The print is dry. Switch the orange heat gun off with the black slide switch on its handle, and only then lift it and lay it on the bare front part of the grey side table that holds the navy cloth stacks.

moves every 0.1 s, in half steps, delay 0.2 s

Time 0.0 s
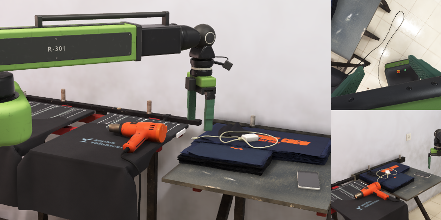C515 R527622649500600500537500407110e506555635

hold
R492500515
R480500538
R465500568
R450500594500498500500
R442500608
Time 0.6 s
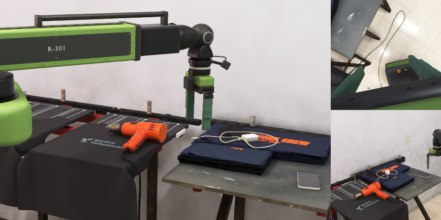C515 R526622652500600500537500407110e505555637

R437500615
R437500618
R437500618501498502500
R438500619
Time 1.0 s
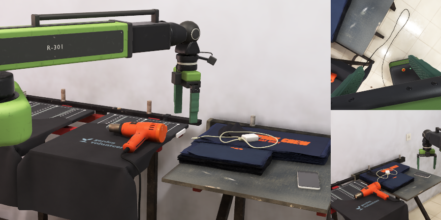C515 R516622670500600499537499407110e498555652

R438500619
R435500619502498499500
R435500619
R435500619
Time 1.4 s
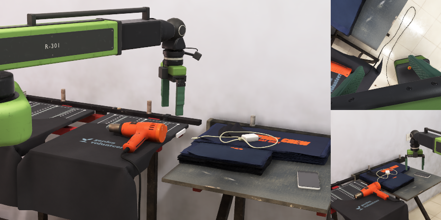C515 R506622690500600499538499408110e490555670

R437500618501498502500
R437500618
R437500618501498502500
R437500618
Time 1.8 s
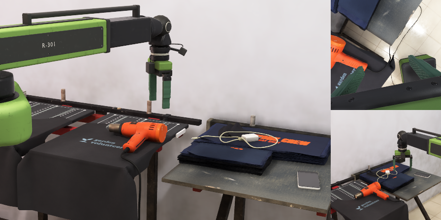C515 R495622710500600499539499408110e481555688

R437500618
R437500618503498500500
R437500618
R442500608
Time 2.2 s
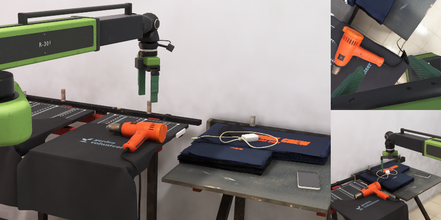C515 R484622730500600499540499408110e473555707

R450500594501498502500
R464500566
R481500537
hold
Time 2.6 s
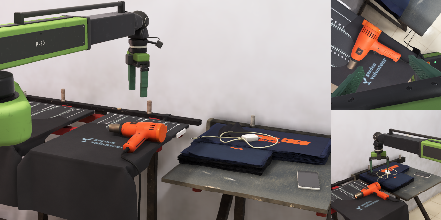C515 R475622748500600500541500409110e465555724

hold
R500500500
hold
hold
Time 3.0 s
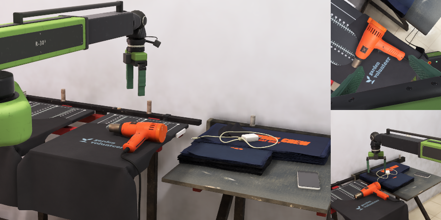C515 R473622751500600500541500409110e464555728

R500508500e498508501
R500522500e498524501
R500542500e498538501
R500558500e498552501
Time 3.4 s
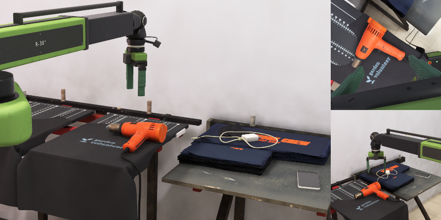C515 R473623751500600500541500409110e463555728

R500572500e500556500
R500572500e500558500
R500572500e500558500
R502570499e500558500
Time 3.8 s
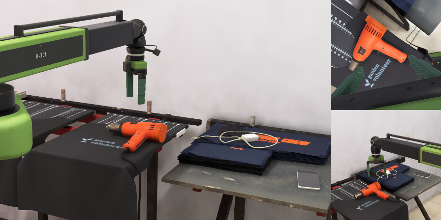C515 R473631751500600500541500409110e463563728

R502570499e500558500
R502570499e500558500
R500570500e498558501
R500562500e498558501
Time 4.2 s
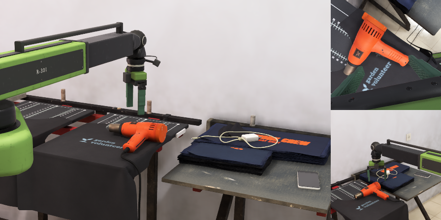C515 R473641751500600500541500409110e463573728

R501548502e498548501
hold
hold
R500502500
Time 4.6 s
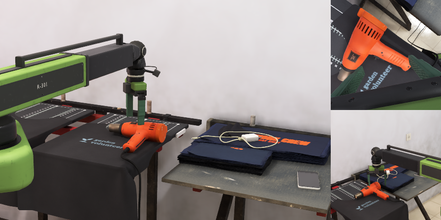C515 R473650751500600500541500409110e463583728

hold
hold
hold
R500498497
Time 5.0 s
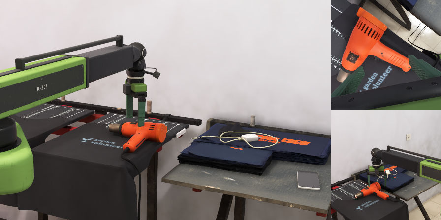C515 R473651751500600500541500409110e464584728

R507500489500498500500
R510500481
R510500484
R505500491500498500500
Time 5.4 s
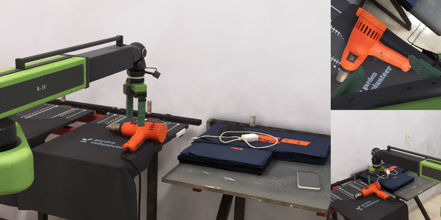C515 R473651750500600500541500409110e464584728

hold
hold
hold
R500502500
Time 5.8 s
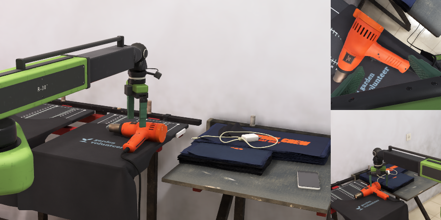C515 R474651749500600500542500409110e465584725

R500514500e498514501
R500532500e498532501
R500552500e498546501
R500568500e498556501
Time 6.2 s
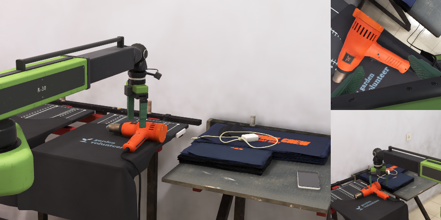C515 R474652749500600500542500409110e465585726

R500570500e500558500
R500570500e500558500
R500570500e500558500
R500566500e500558500
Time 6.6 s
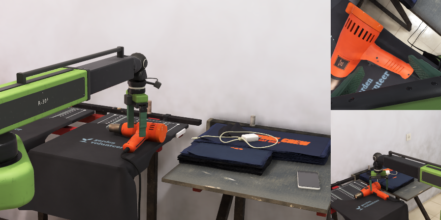C515 R474662749500600500542500409110e465593726

R500554500e500554500
R502536499
hold
hold
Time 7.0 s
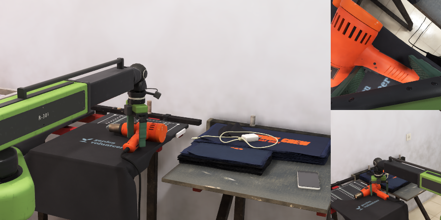C515 R474671749500600500542500409110e465603725

R500498500
hold
hold
hold
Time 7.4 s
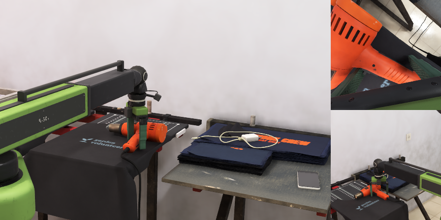C515 R474672748500600500542500409110e465605725

R497500500500500500489
R494500499500500500482
R495500497500496500500
R493500495500490500494
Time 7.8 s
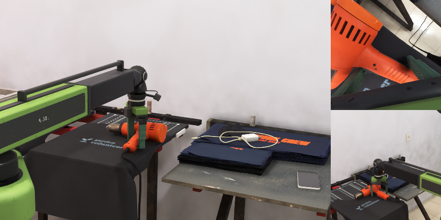C515 R474672748500600500543500409097e465605725

R495500494500486500500
R495500494500486500500
R498500494500490500500
hold
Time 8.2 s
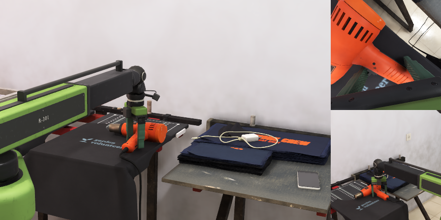C515 R473672748500600500548500412088e464605725

hold
hold
hold
R504500507500484500500
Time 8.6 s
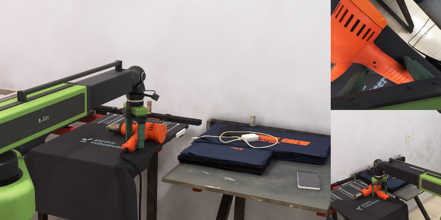C515 R473672747500600500551500414088e463605724

R507500515500468500494
R511500525500458500500
R513500531500454500491
R513500531500452500500
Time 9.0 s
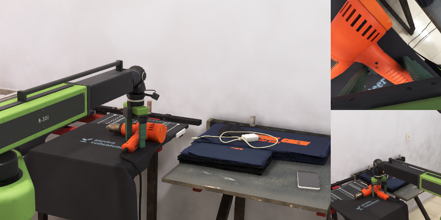C515 R474672749500600500560500420082e464605725

R512500529500452500496
R511500525500452500500
R509500521500456500500
R506500513500468500500
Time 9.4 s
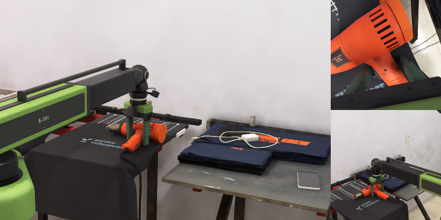C515 R476672754500600500579500439072e466605730

hold
hold
hold
hold
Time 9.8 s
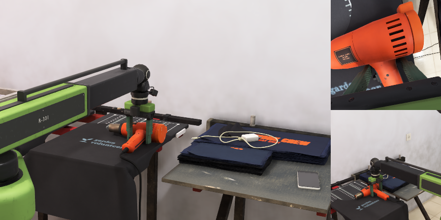C515 R477672756500600500589500454072e467605733

R501500502500500500460
R501500502500500500460
R501500502500500500460
R501500502500500500460
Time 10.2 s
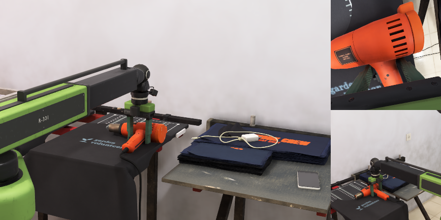C515 R477672756500600500589500454060e467605733

R501500502500500500490
R501500502500500500490
R501500502500500500490
hold
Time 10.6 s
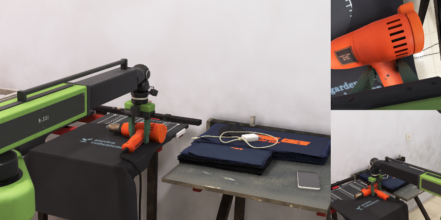C515 R477672756500600500589500454053e467605733

hold
hold
hold
R500496500
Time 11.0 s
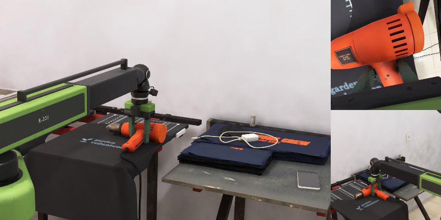C515 R477672756500600500589500454053e467605733

R500482500e499482498
R500464500e499464498
R500446500e499450496
R499438498e499444496
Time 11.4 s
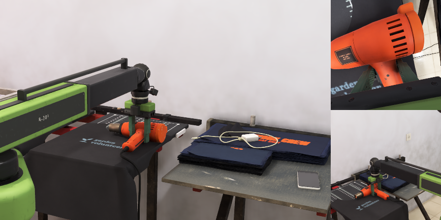C515 R477671756500600499589500454053e467605734

R500438497502500499500e499444496
R502452499e499458496
Re499478498
R500490500
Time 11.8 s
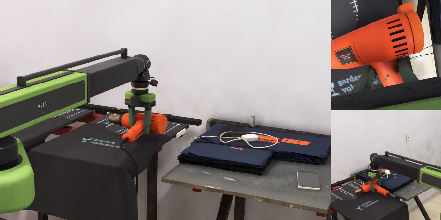C515 R477662756500600500589500454053e467596733

hold
hold
R499498498
hold
